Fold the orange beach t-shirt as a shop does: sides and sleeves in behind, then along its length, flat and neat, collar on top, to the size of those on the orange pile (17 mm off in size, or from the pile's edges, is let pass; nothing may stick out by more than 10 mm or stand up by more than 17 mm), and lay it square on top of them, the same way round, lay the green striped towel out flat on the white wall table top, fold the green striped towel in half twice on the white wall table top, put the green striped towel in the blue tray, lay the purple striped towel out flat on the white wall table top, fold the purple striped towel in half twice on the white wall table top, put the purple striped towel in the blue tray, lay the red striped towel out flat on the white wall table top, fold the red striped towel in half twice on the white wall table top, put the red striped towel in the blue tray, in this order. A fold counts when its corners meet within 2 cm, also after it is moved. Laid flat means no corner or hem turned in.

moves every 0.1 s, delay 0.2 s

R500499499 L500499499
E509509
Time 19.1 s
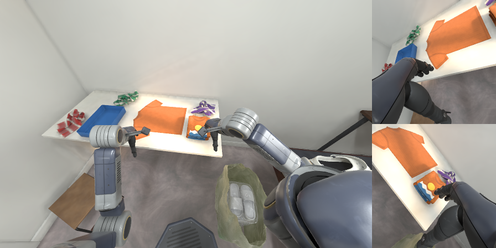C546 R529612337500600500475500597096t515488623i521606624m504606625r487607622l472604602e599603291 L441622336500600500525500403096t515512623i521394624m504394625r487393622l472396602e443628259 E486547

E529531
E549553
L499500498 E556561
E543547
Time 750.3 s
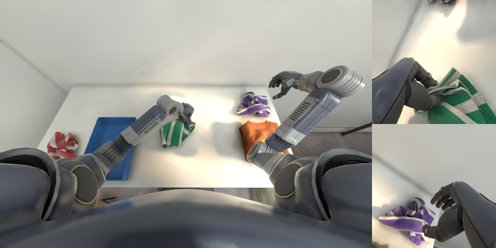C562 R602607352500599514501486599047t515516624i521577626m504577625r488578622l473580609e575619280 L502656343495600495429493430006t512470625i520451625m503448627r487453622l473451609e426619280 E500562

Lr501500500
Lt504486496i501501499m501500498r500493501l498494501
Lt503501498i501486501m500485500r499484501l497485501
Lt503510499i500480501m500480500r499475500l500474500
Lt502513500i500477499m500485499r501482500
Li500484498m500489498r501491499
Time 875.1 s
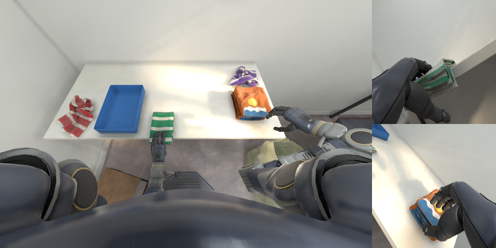C562 R599621319481593532454463580044t515517624i521576626m504577626r487577622l473579609e566627263 L469670317499553585500585447091t515506624i521400626m504401625r487400621l472402606e463614205 E500562

L500500504
L499500503m501501500
L499500502
hold
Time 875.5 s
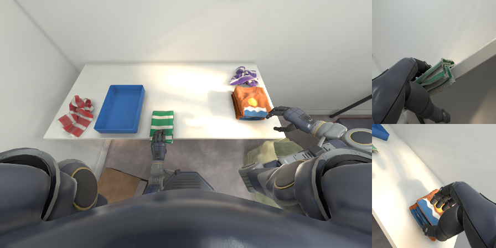C562 R599621319481593532454463580044t515517624i521576626m504577626r487577622l473579609e566627263 L469670319499553585500585447090t515506624i520401626m503401625r487400621l472402606e463615206 E500562

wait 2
Li501501499
hold
L499500500i501501500m500500501
L500498500
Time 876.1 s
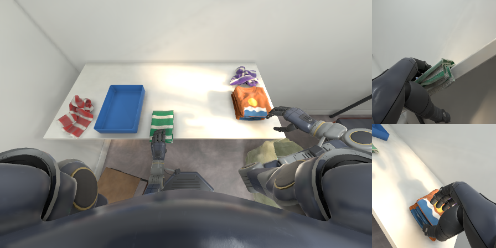C562 R599621319481593532454463580044t515517624i521576626m504577626r487577622l473579609e566627263 L469670320499553585500585447090t515506624i521401625m504401625r487400621l472402606e463615206 E500562

L500495501501500500500
L500493501503500500500
L499492502503500500500
L499491501503501500500i499499500m500500499
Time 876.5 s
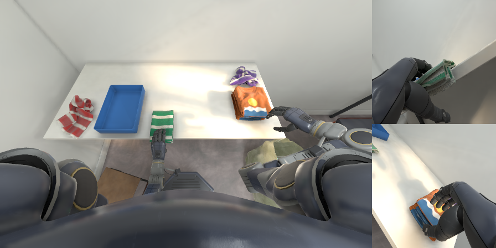C562 R599621319481593532454463580044t515517624i521576626m504577626r487577622l473579609e566627263 L469669320499552585500585448090t515506624i522401625m504401626r487400621l472402606e463615206 E500562

L499490500503501500500
L500490500503500500500
L500490500
L499490500502500500500
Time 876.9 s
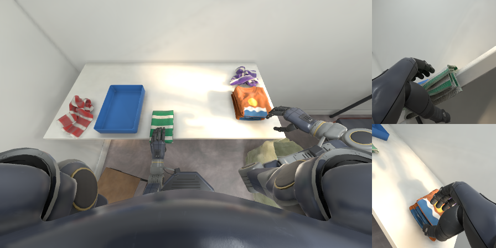C562 R599621319481593532454463580044t515517624i521576626m504577626r487577622l473579609e566627263 L469665321500549587500587451090t515506624i521401625m504401625r487400621l472402606e462615206 E500562

L499490499502500500500
L499490498
L499490498499500499500
L499490498498500499500
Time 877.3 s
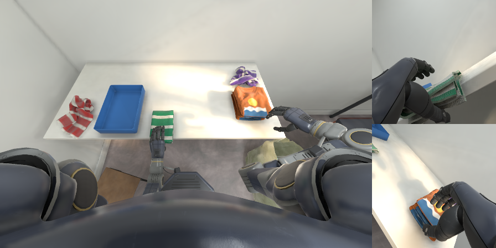C562 R599621319481593532454463580044t515517624i521576626m504577626r487577622l473579609e566627263 L469661321500546589500589454090t515506624i521401625m504401625r487400621l472402606e463614204 E500562

L500490499497500500500
L500490500495500500500
L500490502494500500500
L500492502493500500500
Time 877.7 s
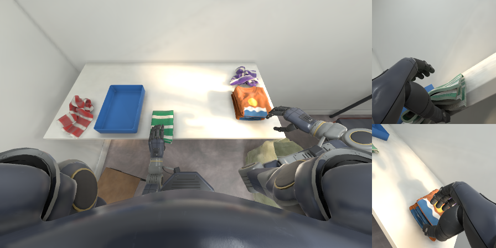C562 R599621319481593532454463580044t515517624i521576626m504577626r487577622l473579609e566627263 L469657320500549587500587451090t515506624i521401625m504401625r487400621l472402606e463611201 E500562

L499494502494500500500
L499496502496500500500
L499497502498500500500
L499499500499500500500
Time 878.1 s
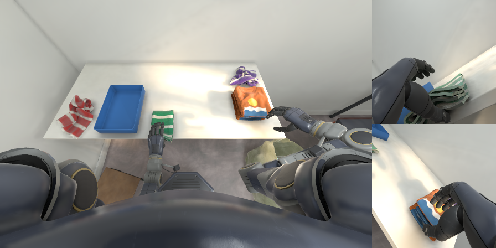C562 R599621319481593532454463580044t515517624i521576626m504577626r487577622l473579609e566627263 L469654321500557582500582443090t515506624i521401625m504401625r487400621l472402606e464609198 E500562

L499500499
hold
hold
hold
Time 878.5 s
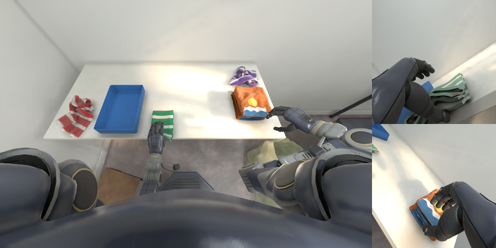C562 R599621319481593532454463580044t515517624i521576626m504577626r487577622l473579609e566627263 L469653322500559581500581441090t515506624i521401625m504401625r487400621l472402606e464608198 E500562

hold
L499500500
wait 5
L499498500499500500500t500497500i500503500m500503500r500503500l500503501
L499497500498500500500t500488500i500512500m500511500r500512500l500510504
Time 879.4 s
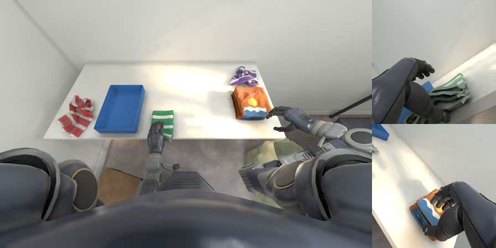C562 R599621319481593532454463580044t515517624i521576626m504577626r487577622l473579609e566627263 L469653322500559581500581441090t515506624i521401625m504401625r487400621l472402606e464608198 E500562

L499498500498500500500t500488500i500513500m500512500r500513500l500512503
L500499499498500500500t500488500i500512500m500512500r500512500l500512501
L500500499t500488500i500511500m500512500r500511500
L499501500498500500500t500497500i500502500m500501500r500506500l500501498
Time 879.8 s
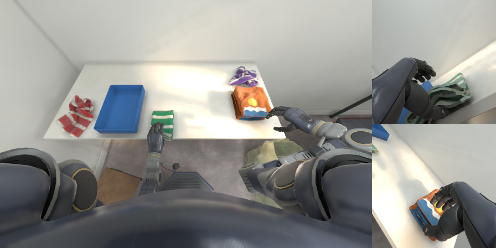C562 R599621319481593532454463580044t515517624i521576626m504577626r487577622l473579609e566627263 L469653322500561579500579439067t515495624i521413625m504412625r487412621l473415610e464608198 E500562

L499501500498500500500t500492500i500504500m500501500r500505500l499500499
L499500500498500500500t500497500m500504500
L499500500498500500500t500496500m500505500l500501500
L499500500498500500500t500497500i500502500m500501500r500504500l500504500
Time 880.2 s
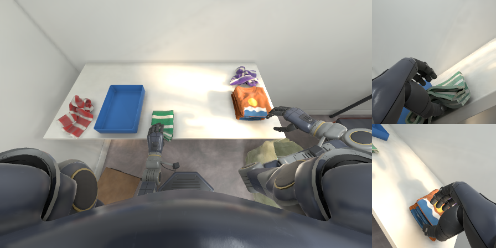C562 R599621319481593532454463580044t515517624i521576626m504577626r487577622l473579609e566627263 L469653322500563577500577437052t515486625i521420625m504418625r488421621l472420609e464608197 E500562

L500501500t500490499i500505500m500501500r500505500l500505500
L500501501498500500500t500497500i500502500
Lt500502500i500499500r500497500l500497500
L499500501498500500500t500505500
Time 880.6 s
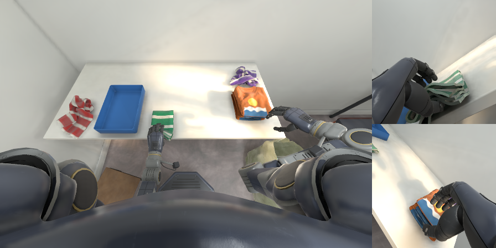C562 R599621319481593532454463580044t515517624i521576626m504577626r487577622l473579609e566627263 L469654323500565576500576435041t515479624i521425625m504422625r488426621l472424609e464608197 E500562

L499500501498500499500
L499501500498500499500
L499502499499500500500
L499502498
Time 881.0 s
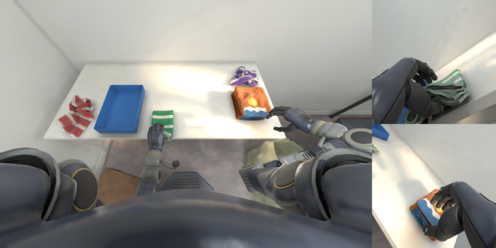C562 R599621319481593532454463580044t515517624i521576626m504577626r487577622l473579609e566627263 L469654323500568573500573432046t515484624i521423625m504423625r487422621l472421609e464608198 E500562

hold
hold
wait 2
L500499500499500500500t500495500i500505500m500505500r500505500l500506500
hold
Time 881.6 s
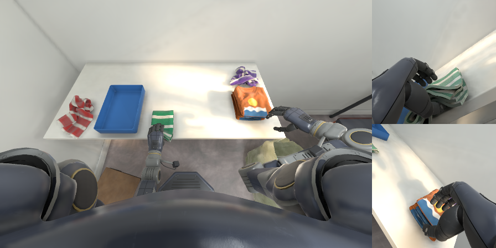C562 R599621319481593532454463580044t515517624i521576626m504577626r487577622l473579609e566627263 L469655323500568573500573432046t515484624i521423625m504423625r487422621l472421609e464608198 E500562

L499500499498500500500t500495500i500505500m500505500r500505500l500506500
L499501499498500500500t500496500i500505500m500505500r500505500l500506500
L499502499498500500500t500496500i500505500m500505500r500505500l500505500
L499502499498500500500t500496500i500505500m500505500r500505500l501505500
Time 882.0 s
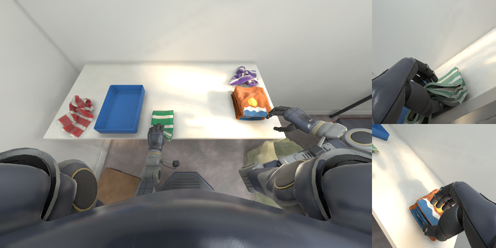C562 R599621319481593532454463580044t515517624i521576626m504577626r487577622l473579609e566627263 L469655323500570571500571430035t515479624i521429625m504428625r488428621l472427609e464608198 E500562

L499501499t500496500i500505500m500505500r500505500l501505500
L499501499498500500500t500496500i500505500m500505500r500505500l500505500
L500502499t500496500i500505500m500505500r500505500l500505500
L500502499498500500500t500496500i500505500m500505500r500505500l500505500
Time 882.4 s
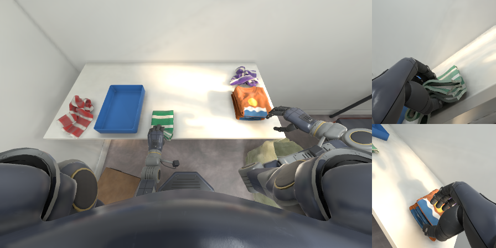C562 R599621319481593532454463580044t515517624i521576626m504577626r487577622l473579609e566627263 L469656323500572570500570428024t515475624i521435625m504435625r488435621l473434609e464608197 E500562

L499502499498500500500t500495500i500505500m500505500r500505500l500505500
L499501500498500500500t500495500i500506500m500505500r500505500l500505500
L499501500498500499500t500495500i500506500m500505500r500505500l500505500
L499501499t500494500i500506500m500506500r500505500l500505500
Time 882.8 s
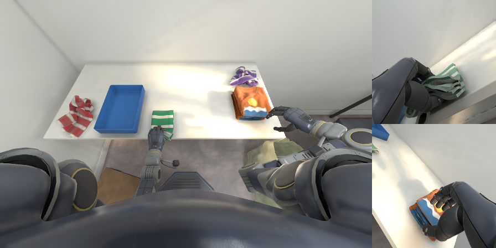C562 R599621319481593532454463580044t515517624i521576626m504577626r487577622l473579609e566627263 L469657322500574567500567426014t515470625i521441626m504441626r488441622l472441609e465607197 E500562

L499502498499500500500t500492499i500507499m500506499r500505500l500505500
L499502498t500496499i500508498m500506499r500505500l500505500
L499501498i500508498m500507499r500505500l500505500
Li500503499m500507499r500505500
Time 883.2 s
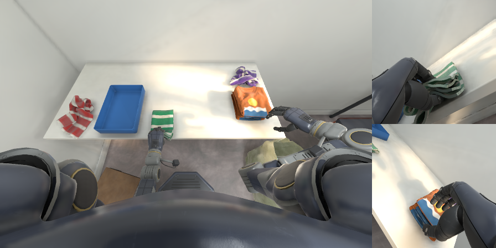C562 R599621319481593532454463580044t515517624i521576626m504577626r487577622l473579609e566627263 L469657322500576566500566424009t515470626i521446626m504446626r487447622l472447609e465608198 E500562

L500500499t500489498i500504499m500502499
Lt501480495i499508497m500503497
Lt502473492i499513495m501505496
Lt502471490i499514494m501507496
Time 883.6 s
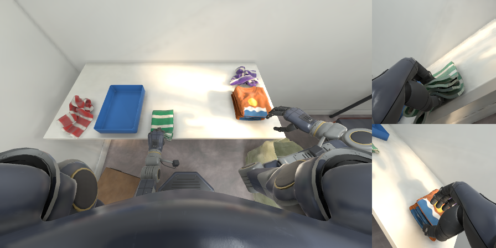C562 R599621319481593532454463580044t515517624i521576626m504577626r487577622l473579609e566627263 L469658322500575566500566425009t515472626i521447626m504448626r487452622l472451609e465607197 E500562

hold
hold
L499497501
L499495502499500500500
L499492504498500500500
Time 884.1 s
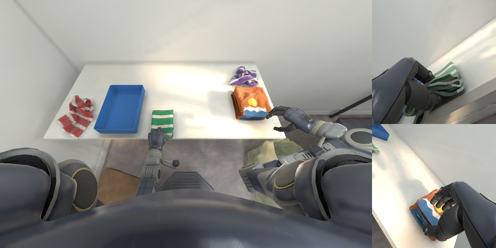C562 R599621319481593532454463580044t515517624i521576626m504577626r487577622l473579609e566627263 L469658322500576565500565424007t516469625i523448626m505448626r487451623l472452609e465607197 E500562

L499489505497500500500
L499487505496500500500
L500486506496500500500
L500486507496500500500
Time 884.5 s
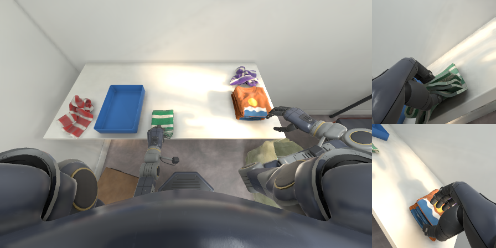C562 R599621319481593532454463580044t515517624i521576626m504577626r487577622l473579609e566627263 L468654324500578563500563422006t516469625i523448626m505448626r487451623l472452609e465608198 E500562

L499487508496500500500t501473491
L499486508496500500500
L499486508496500500500e499507507
L499488507496500500500e497507508
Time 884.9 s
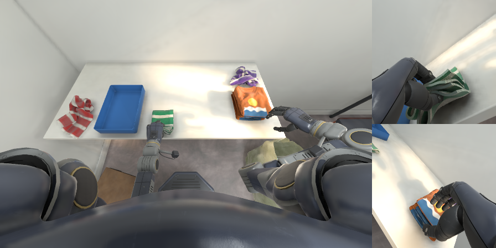C562 R599621319481593532454463580044t515517624i521576626m504577626r487577622l473579609e566627263 L469648327500582557500557418006t516469626i523448626m505448626r487451623l472452609e466609200 E500562

L500489506497500500500e497507508
L499492505498500499500e499506507
L499494503498500500500e500505506
L499496501499500500500
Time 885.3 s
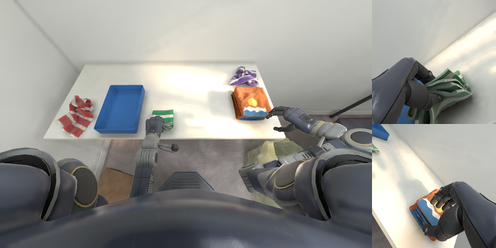C562 R599621319481593532454463580044t515517624i521576626m504577626r487577622l473579609e566627263 L469643330500585553500553415006t516469626i523448626m505448626r487451623l472452609e466612203 E500562

hold
hold
hold
hold
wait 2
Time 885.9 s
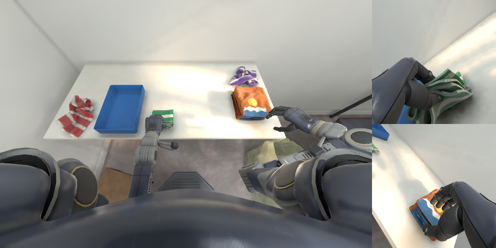C562 R599621319481593532454463580044t515517624i521576626m504577626r487577622l473579609e566627263 L469642331500586552500552414006t516469626i523448626m505448626r487451623l472452609e466613205 E500562

L499499499
L499495502499500500500
L499490505498500500500
L499484509497500500500
L499480511497500500500
L499477513496500500500
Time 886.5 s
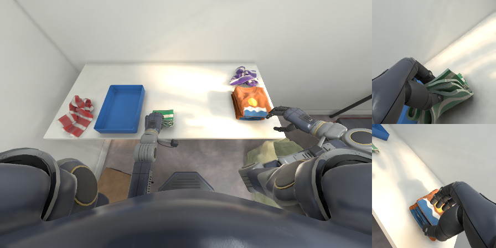C562 R599621319481593532454463580044t515517624i521576626m504577626r487577622l473579609e566627263 L468640333500587550500550413006t516469626i523448626m505448626r487451623l472452609e466615206 E500562

L498475515496500500500
L497475517496500500500
L497476517495500499500
L497476518495500499500
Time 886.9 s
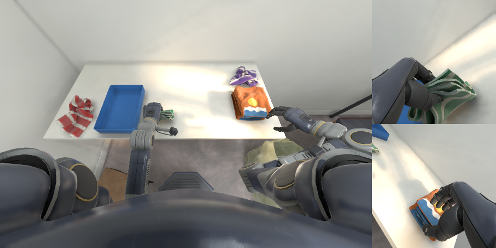C562 R599621319481593532454463580044t515517624i521576626m504577626r487577622l473579609e566627263 L468630339500590545500545410006t516470626i523448626m505448626r487451623l472452609e463622218 E500562

L496476518496500500500
L494477519496500500500
L494477520496500500500
L494478520496500500500
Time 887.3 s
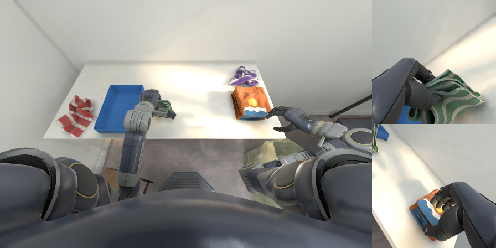C562 R599621319481593532454463580044t515517624i521576626m504577626r487577622l473579609e566627263 L467620347500592538501538408006t516470626i523448626m505448626r487451623l472452609e449629241 E500562

L492478519496500500500
L491479518497500500500
L490479518497501500500
L486479518
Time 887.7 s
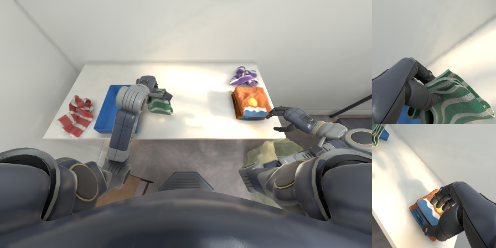C562 R599621319481593532454463580044t515517624i521576626m504577626r487577622l473579609e566627263 L464610356500595533501533405006t516470626i523448626m505448626r487451623l472452609e434626265 E500562

L483479518498500500500
L481481517497500500500
L479483517498500500500
L478486516499500500500
